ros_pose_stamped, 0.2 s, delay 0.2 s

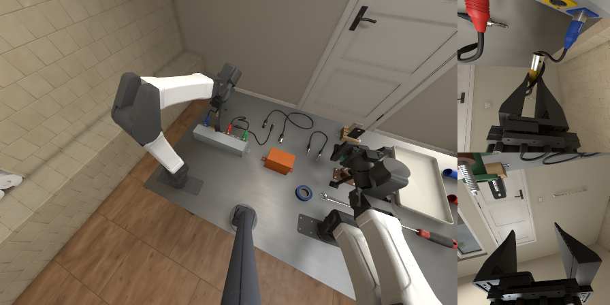R 344 -297 145, 99 7 -10, -8 100 -4, 75. L 418 245 121, 66 26 -71, -14 96 22, 18. Camera -96 22 630, 49 17 -85, 33 -94 0
right_pose: {position: {x: 0.3444, y: -0.2970, z: 0.1450}, orientation: {x: -0.043, y: 0.739, z: 0.009, w: 0.672}}
right_gripper: {position: 0.0750}
left_pose: {position: {x: 0.4180, y: 0.2453, z: 0.1212}, orientation: {x: -0.027, y: 0.923, z: 0.131, w: 0.361}}
left_gripper: {position: 0.0181}

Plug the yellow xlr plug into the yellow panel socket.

left_pose: {position: {x: 0.3945, y: 0.2498, z: 0.0915}, orientation: {x: -0.021, y: 0.921, z: 0.143, w: 0.362}}
left_gripper: {position: 0.0081}
